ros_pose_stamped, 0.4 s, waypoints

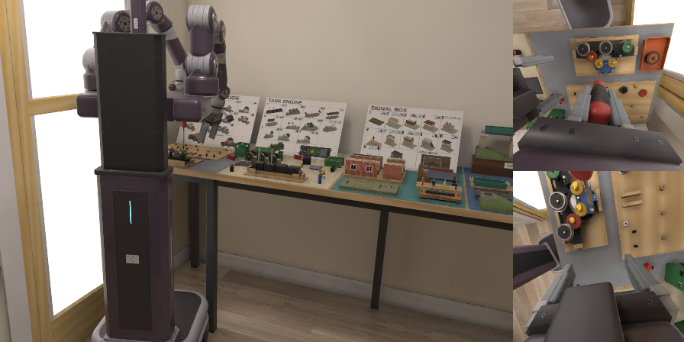R 368 -147 113, 9 29 -95, 96 -28 0, 94. L 409 -33 202, -1 1 -100, 51 86 0, 30. Base. Camera -1618 -545 507, 96 8 -26, 9 -100 3
right_pose: {position: {x: 0.3678, y: -0.1470, z: 0.1128}, orientation: {x: -0.792, y: -0.591, z: -0.123, w: 0.090}}
right_gripper: {position: 0.0939}
left_pose: {position: {x: 0.4094, y: -0.0333, z: 0.2024}, orientation: {x: -0.264, y: -0.964, z: -0.002, w: 0.004}}
left_gripper: {position: 0.0298}
base: {forward: 0.0000, left: 0.0000, turn_left: 0.000}

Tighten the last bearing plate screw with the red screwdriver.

right_gripper: {position: 0.0940}
left_pose: {position: {x: 0.4094, y: -0.0314, z: 0.2026}, orientation: {x: 0.205, y: -0.979, z: -0.004, w: 0.004}}
left_gripper: {position: 0.0206}
